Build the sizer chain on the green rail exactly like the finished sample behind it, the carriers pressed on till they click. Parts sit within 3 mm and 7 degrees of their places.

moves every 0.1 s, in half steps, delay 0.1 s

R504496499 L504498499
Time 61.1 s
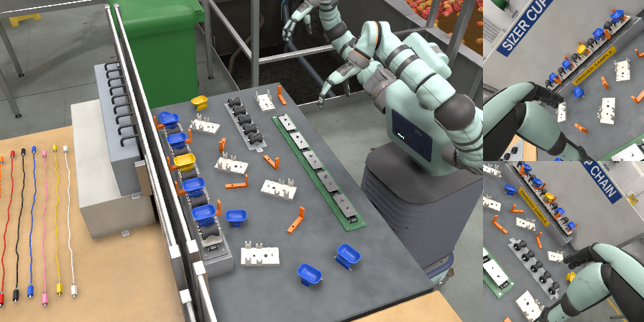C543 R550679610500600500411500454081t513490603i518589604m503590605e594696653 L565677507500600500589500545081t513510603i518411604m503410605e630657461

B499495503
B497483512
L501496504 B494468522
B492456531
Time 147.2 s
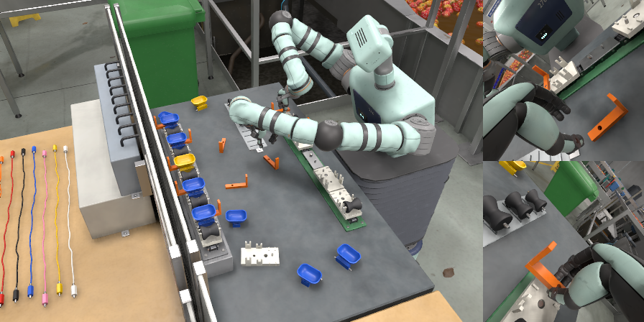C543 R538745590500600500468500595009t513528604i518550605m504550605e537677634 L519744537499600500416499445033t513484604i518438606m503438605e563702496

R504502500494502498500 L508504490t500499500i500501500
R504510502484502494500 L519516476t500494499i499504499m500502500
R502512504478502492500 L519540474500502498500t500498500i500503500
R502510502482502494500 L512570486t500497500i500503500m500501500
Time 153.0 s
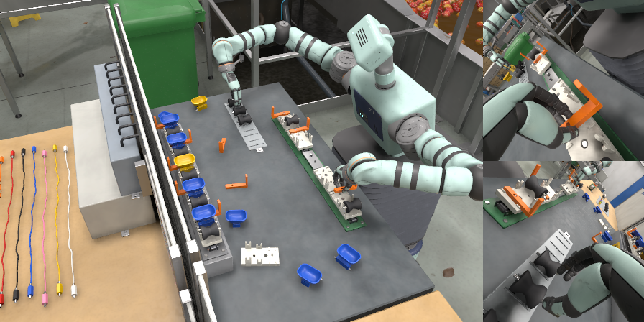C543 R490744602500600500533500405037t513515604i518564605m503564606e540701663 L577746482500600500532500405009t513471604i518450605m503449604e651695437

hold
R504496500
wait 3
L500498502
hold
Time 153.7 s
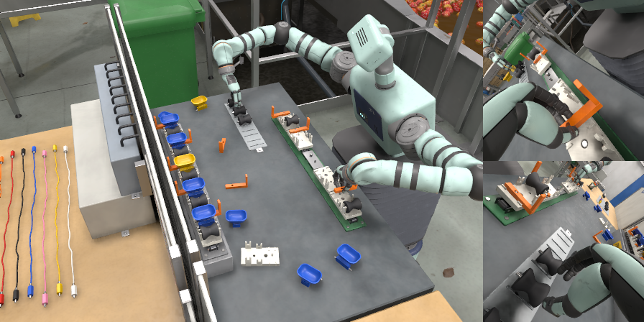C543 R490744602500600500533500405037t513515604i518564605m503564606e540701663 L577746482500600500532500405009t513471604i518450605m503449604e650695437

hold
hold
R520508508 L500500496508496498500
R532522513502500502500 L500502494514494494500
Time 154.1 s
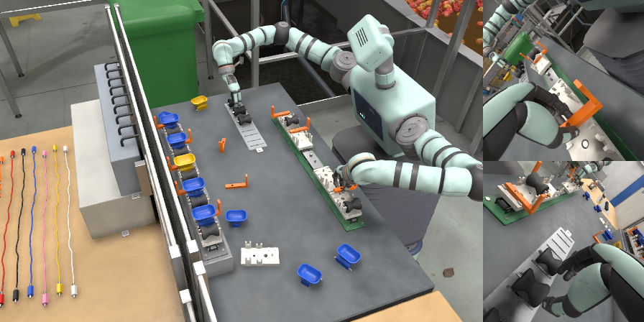C543 R492745602500600500533500406037t513515604i518564605m503564606e542701665 L576746482501600503533502406009t513471604i518450605m503449604e650695437

R524536509 L502504494516496498500
R510546504 L502506496518498504500
R502536502 L502508498516500504500
R500520500 L502508500512500504500
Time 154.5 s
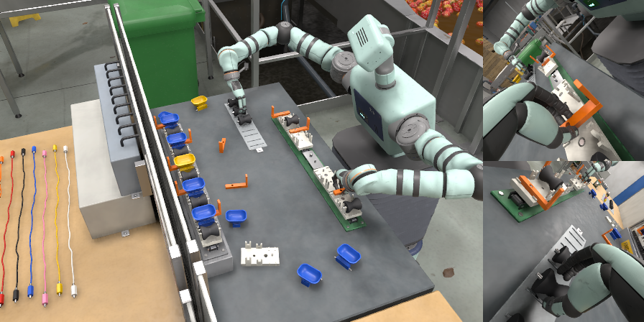C543 R495755603500600501533501405037t513515604i518564605m503564606e543704667 L576748482500599516534515407009t513471604i518450605m503449604e652695438

L502506500502500502500
L504502500490500498500
L504500502480500494500
R502498500 L502502506474500491500
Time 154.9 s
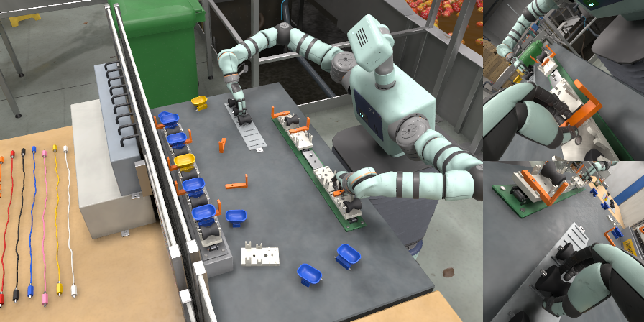C543 R495755604500600501533501405037t513515604i518564605m503564606e543704667 L576749482502600507535506406009t513471604i519450605m503449604e651695437

L500502504482500494500t503485494
hold
L502496500
hold
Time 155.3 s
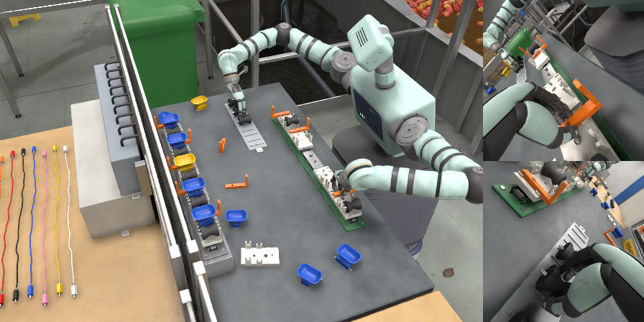C543 R494755603500600501533501406037t513515604i518564605m503564606e543704667 L576750482504600502535500406009t513471604i519450605m503449604e649696437

Rt500503500i500497500m500496500 Lt502488496i499508497m501504499
R502496500498500500500t500505500i500495500m500494500 L502496500t501496499i499503499m500501500
Ri500495500 Lt500501500i500499500m500499500
Rt499504500i500495500m500494499 Lt500501500i500499500
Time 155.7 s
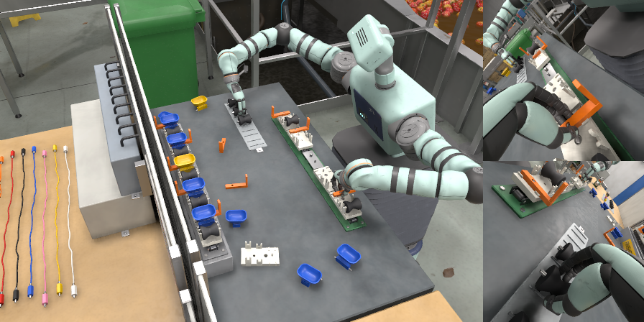C543 R494755603500600500533500406027t513519604i518559605m503558606e543704667 L576750482504600502535500406012t513473604i518448605m503448605e649696437

Rt499504500i500495500m500494499 L502496500t500502500i500498500m500498500
Ri500495500m500494500 Lt500502500i500498500m500498500
Rt500499500i500499500m501500500 L502492500t500503500i500497500m500497500
Rt501509498i499495498m501498499 L502472500t500503500i500497500
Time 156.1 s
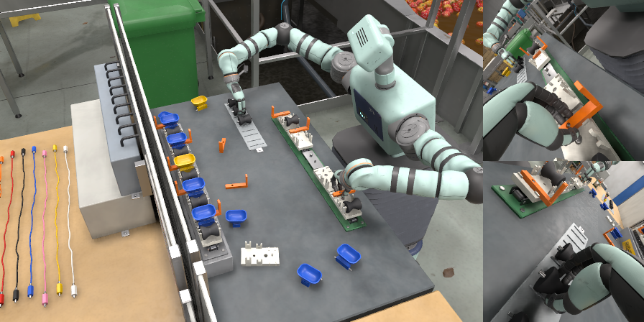C543 R495755603500600500533500406025t512519605i518556606m504556606e543704667 L576748482504600502535500406017t513475604i518446605m503445605e649696437

Rt502519494i499490496m500495497 L500450496t500503500i500497500m500498500
Rt503525492i499486495m500492497 L485444472
Rt501516496i500491498m500495498 L467448443m500499500
L460446429t500501500i499499500
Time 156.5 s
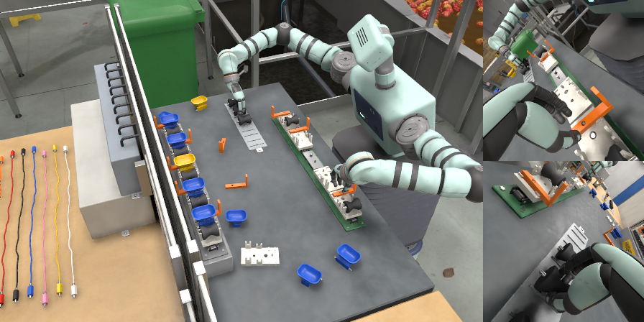C543 R495755603500600500533500405021t513522604i517555605m504555605e543704667 L572738475504600502535501406021t513477604i518443605m503444605e647696436

R502494498i500491497 L459442431
R504470498 L469448445
R508446494 L479460462
R527438471 L490478480
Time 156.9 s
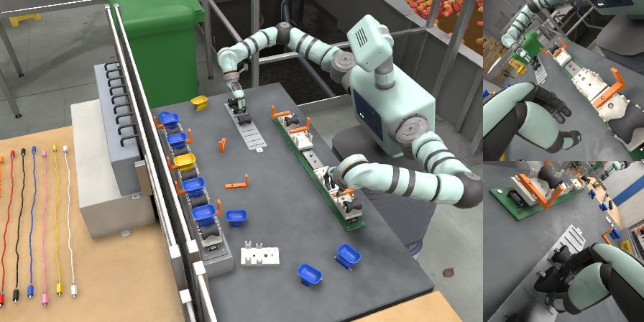C543 R495750602500600500533500406021t513521604i517555605m504555605e543702667 L565728463504600503535501406022t513478604i517443605m503443605e639699435

R543444445t501517495i500490497m500494498
R554462429t502519494i500489497m500493498
R558478419t502521493i500488496m500492497
R560486415t502522493i500487496
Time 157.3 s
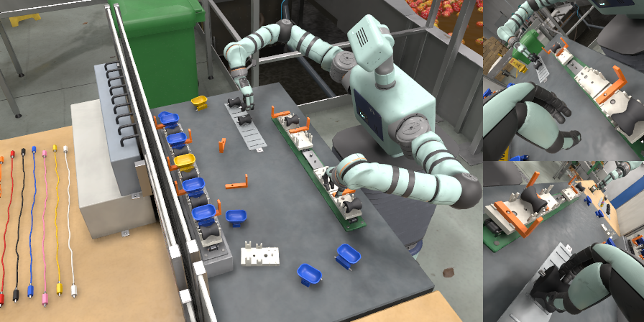C543 R507741585499600500533501405020t513522604i517554605m504555605e542700665 L564727462504600502535501406022t513478604i517443605m503443605e639699435

R562486417
R562486417
R562486417e473490455
R562484417498498500500
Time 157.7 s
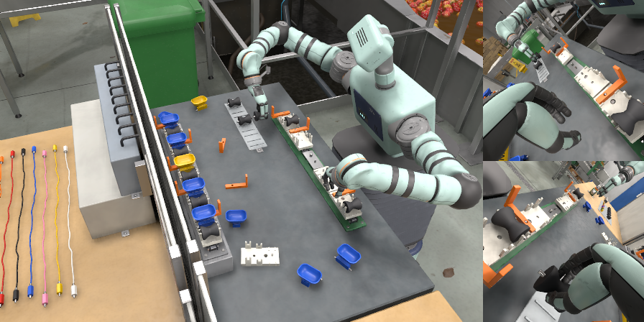C543 R519739569499600500533501405020t513522604i518554605m504555605e537698657 L564727462504600502535500406022t513478604i517443605m503443605e639700435

R562484415
R560486415
R560486417
R562486417
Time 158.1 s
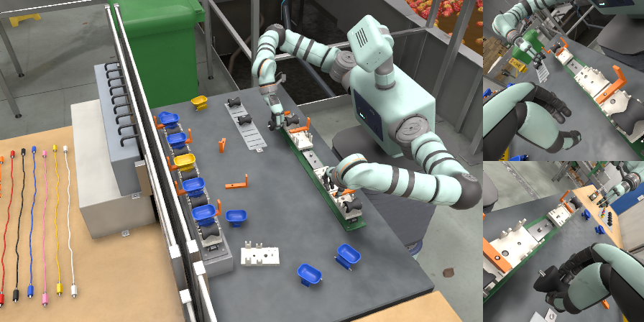C543 R532736550499600500533500406020t513522604i518554605m504555605e531696644 L564727462504600502535500406022t513478604i517443605m503443605e639700435

R562486417 L502496502
R560486417
R560486417
R560486419498498500500
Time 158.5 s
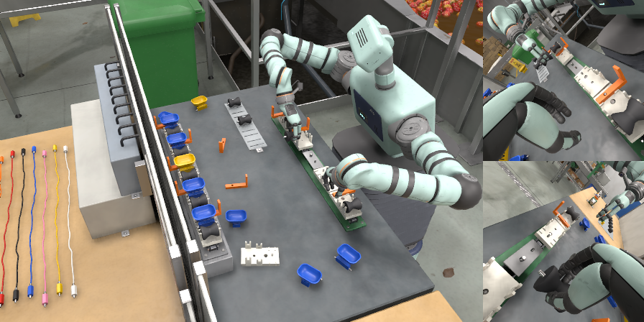C543 R545734532500600500534501406020t513522604i518554605m504555605e528692626 L564727462504600502535500406022t513478604i517443605m503443605e639700435

R560486419
R560486417
R560486417e518480410
R560486417
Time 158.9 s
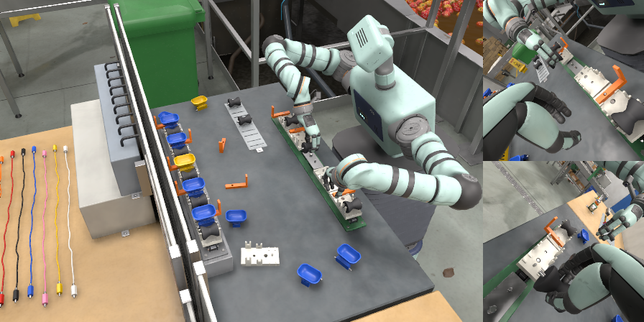C543 R559731511499600500534500406020t513522604i518554605m504555605e531688605 L564727462504600502535500406022t513478604i517443605m503443605e639700435

R560486417
R558496419
R554508425
R537524449
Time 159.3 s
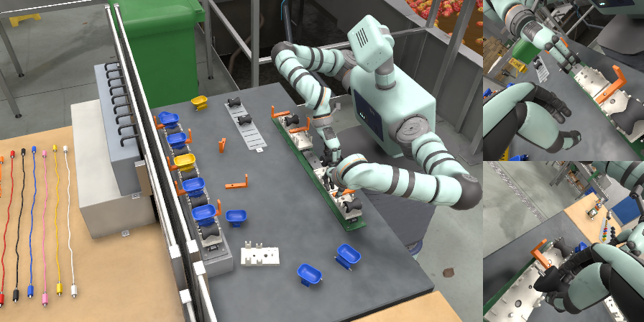C543 R570731495500600501534501406020t513522604i518554605m504555605e538686586 L564727462504600502535500406022t513478604i517443605m503443605e639700435

R517534476
R504524496
hold
hold
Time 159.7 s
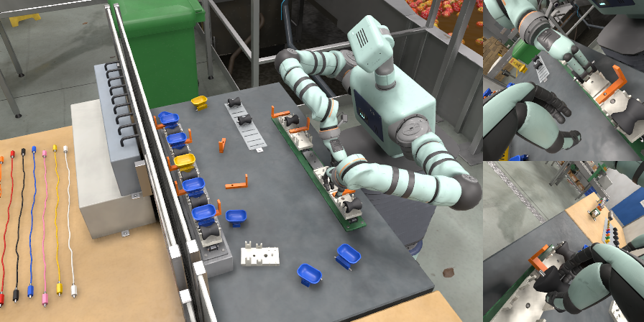C543 R572736492500600500534500406020t513522604i518554605m504555605e539689583 L564727462504600502535500406022t513478604i517443605m503443605e639700435

hold
R500506498504494482500
R498514496511492468500
R494514496508494478500
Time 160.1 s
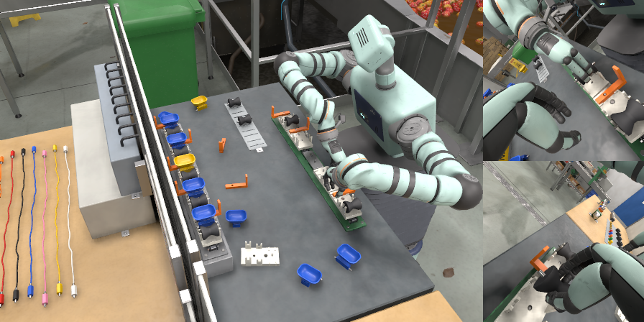C543 R573738492511599504537499407020t513522604i518554605m504555605e537695581 L564727462504600502535501406022t513478604i517443605m503443605e639700435

R492508498
R500506502498500506500
R504506504494500512500
R506510506494500516500
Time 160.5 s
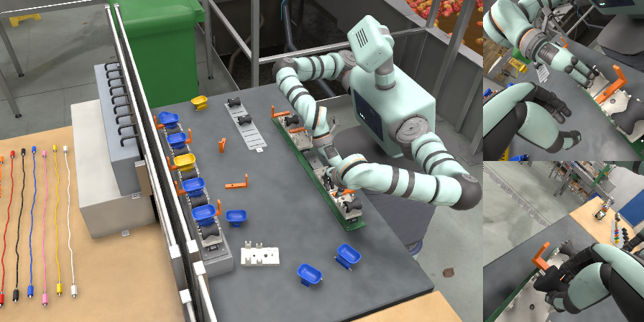C543 R572741491509600503538499408020t513522604i518554605m504555605e537696581 L565727462504600502535501406022t513478604i517443605m503443605e639699435

R508516506494500518500
R508518504496500514500
R506516502
R502512502
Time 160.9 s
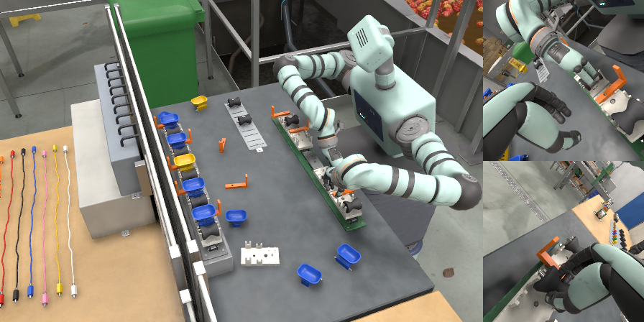C543 R573745491501600501538500408020t513522604i518554605m504555605e538694581 L564727462504600502535501406022t513478604i517443605m503443605e639700435

R502508502
Rt501522492i500488496
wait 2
R502496502t500512497i500494498m500496498
Rt500500501i499500500m500499500
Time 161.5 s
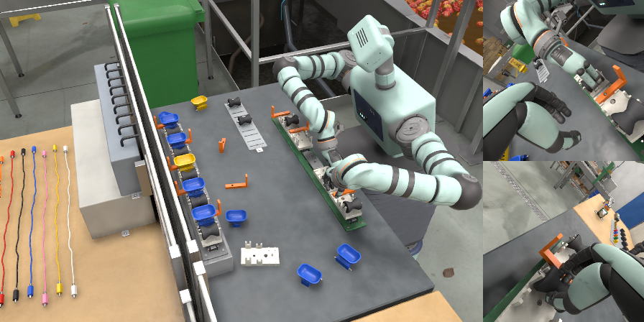C543 R573746491501600501538500408021t513521604i518554605m504555605e538695581 L564727462504600502535501406022t513478604i517443605m503443605e639700435

Rt500499500i500501500m500501500
R502496502t500499500i500502500m500502500
Rt500499499i500502500m500503500
R502494502t500498500i500503500m500503500
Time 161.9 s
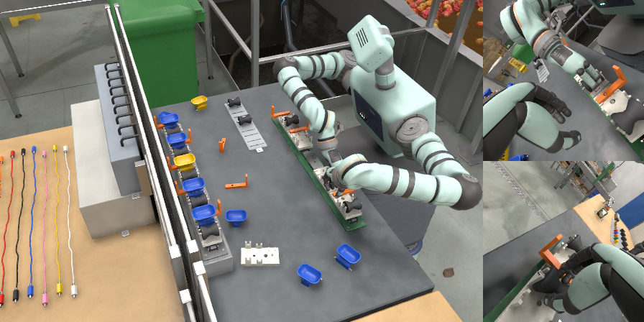C543 R573746491501600501538500408026t513518604i518556605m504558605e538695581 L564727462504600502535501406022t513478604i517443605m503443605e639700435

R502478502t500497500i500505500m500505500
R502458502i500505500
R502436504t500499500
R500426504
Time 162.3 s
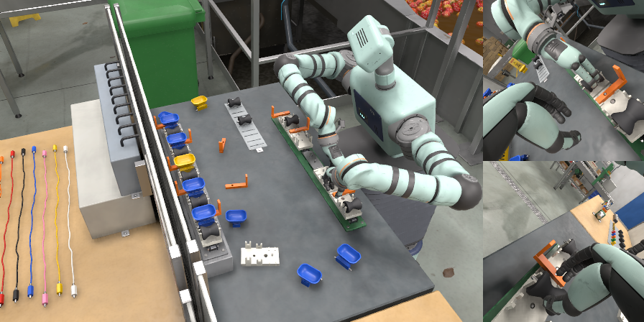C543 R573738491501600500538500408033t513516605i518561605m504562605e539691581 L564727462504600502535501406022t513478604i517443605m503443605e639700435

R500436502
R502452502
R502474502
hold
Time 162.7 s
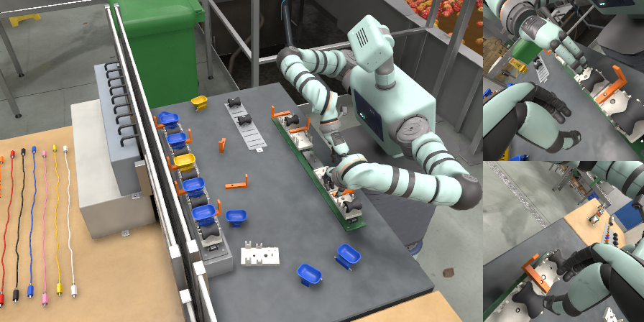C543 R573728491501600501538500408033t513516605i518562605m504562605e541686582 L564727462504600502535501406022t513478604i517443605m503443605e639700435

R502496504
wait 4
R500498504
hold
hold
hold
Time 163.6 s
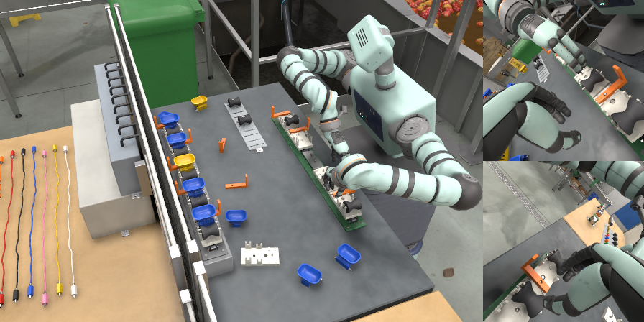C543 R572727491501600501538500408033t513516605i518562605m504562605e540686582 L564727462504600502535501406022t513478604i517443605m503443605e639700435

B501502504
B505510516
B510520533
B514529548
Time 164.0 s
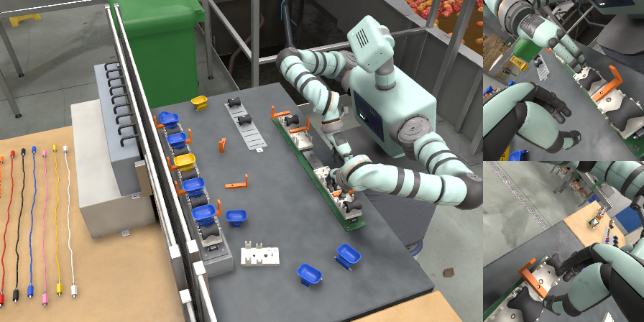C543 R577727481501600500545499411033t513516605i518562605m504562605e540686572 L571727451504600502541500409022t513478604i517443605m503443605e645700430

B517536559
B519539564
B518539563
B516535557
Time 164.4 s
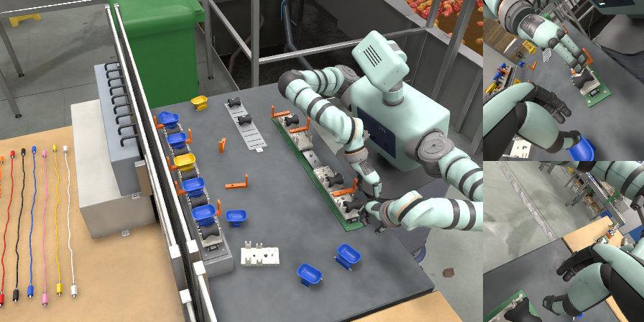C543 R595728449501600501561500421033t513516605i518562605m504562605e540686533 L595728418504600504558501418022t513478604i517443605m503443605e670699414

B513528546
B509518531
B504508514
hold
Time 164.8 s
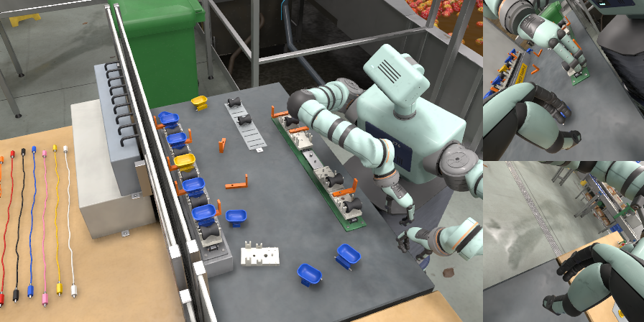C543 R604728438501600501567500426033t513516605i518562605m504562605e543686514 L606727408503600504564501423022t513478604i517443605m503443605e685699407

hold
hold
hold
hold
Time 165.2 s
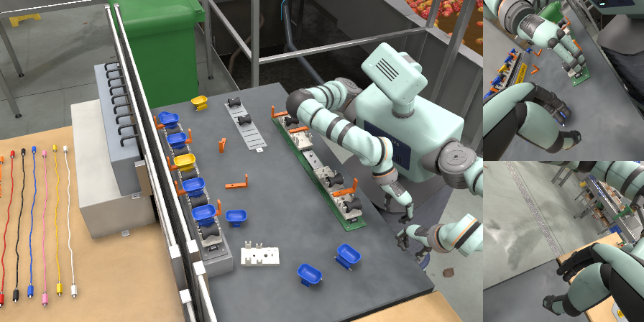C543 R604727439501600501567500426033t513516605i518562605m504562605e544686514 L606727408503600503564501423022t513478604i517443605m503443605e685700407

hold
R500496506
hold
hold
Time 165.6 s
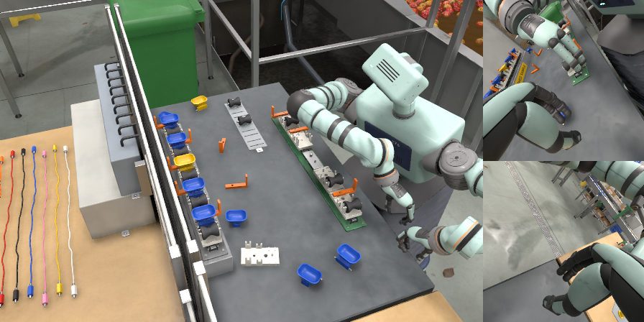C543 R604727439501600501567500426033t513516605i518562605m504562605e543686514 L606727408503600503564500423022t513478604i517443605m503443605e685700407

R477502500500506500500t500498500i500503500m500502500
R448506497500512500500t500493500i500508500m500508500
R422510496500516500500t500487500i500513500m500513500
R408512495499520502500t500485500i500515500m500515500
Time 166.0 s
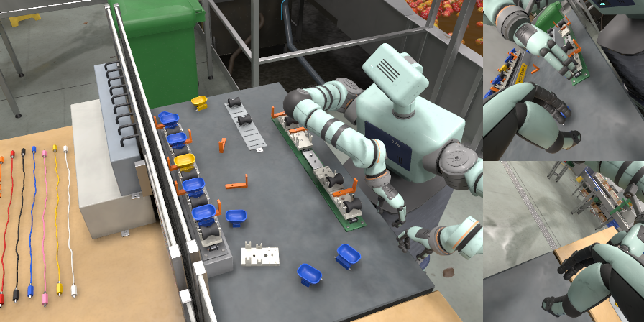C543 R591730438501600501559500419052t513507605i518572605m504572605e539687517 L606727408503600503564501423022t513478604i517443605m503443605e685700407

R404514494499520502500
R404514494500520500500
R403512491500522500500t500497500
R403512491499522502500
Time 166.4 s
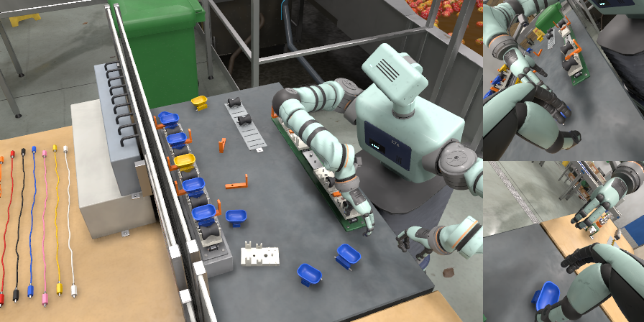C543 R572733436501600501547500412068t513499605i518580605m504579605e532691523 L606727408503600503564501423022t513478604i517443605m503443605e685700407

R402514493499522502500
R404514494499522502500
R404514494499520502500
R404512494499520502500
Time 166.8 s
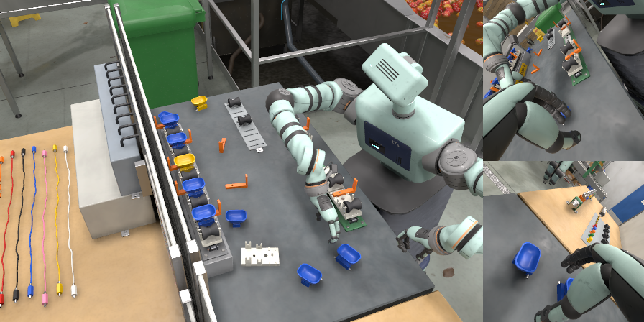C543 R550737434501600501533500405069t513498605i518580605m504580605e528694527 L606727408503600503564501423022t513478604i517443605m503443605e685699407

R402512493499522502500
R402514493499522502500
R404514494499522502500
R404514494499522502500
